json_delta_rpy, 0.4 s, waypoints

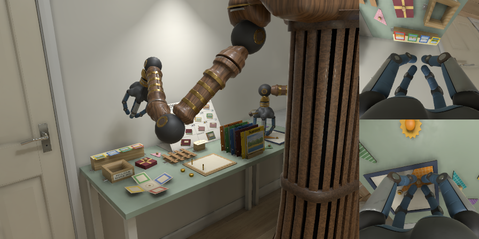R 543 -319 35, 0 0 -100, 65 -76 0, 24, tips 0 -22 178, 21 0 179, 0 21 178, -21 0 179. L 601 540 300, 46 26 -85, -83 46 -31, 24, tips 0 22 179, 22 0 179, 0 -22 179, -21 0 179. Camera -760 1005 646, 85 -46 -27, -49 -87 -5

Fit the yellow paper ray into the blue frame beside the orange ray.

{"right": {"position": {"x": 144.4, "y": -22.8, "z": 67.0}, "rotation": {"roll": 0.7, "pitch": -23.1, "yaw": -11.2}, "thumb": {"thumb_x": 0.0, "thumb_y": -0.1, "thumb_z": 0.0}, "index": {"index_x": -0.2, "index_y": 0.0, "index_z": 0.1}, "middle": {"middle_x": 0.0, "middle_y": 0.2, "middle_z": 0.0}, "ring": {"ring_x": 0.1, "ring_y": -0.1, "ring_z": 0.1}}, "left": {"position": {"x": -0.3, "y": 0.1, "z": 0.0}, "thumb": {"thumb_x": 0.0, "thumb_y": 0.3, "thumb_z": 0.8}, "index": {"index_x": 0.3, "index_y": -0.1, "index_z": 0.2}, "middle": {"middle_x": 0.0, "middle_y": -0.2, "middle_z": 0.8}, "ring": {"ring_x": -0.3, "ring_y": -0.1, "ring_z": 0.2}}}
